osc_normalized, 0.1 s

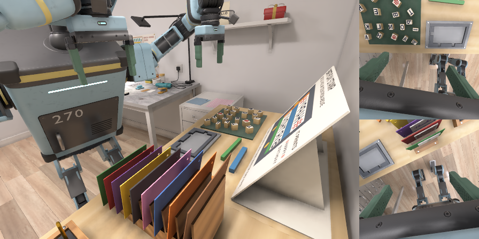R 367 32 305, 0 0 -100, 0 -100 0, 110. L 362 416 288, 0 0 -100, 0 -100 0, 110. Base. Camera 798 -123 366, -70 59 -41, 67 74 -7

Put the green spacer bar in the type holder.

[0.000, 0.000, 0.000, 0.000, 0.000, 0.000, -1.00, 0.000, 0.000, 0.000, 0.000, 0.000, 0.000, -1.00, 0.024, 0.007, -0.001]
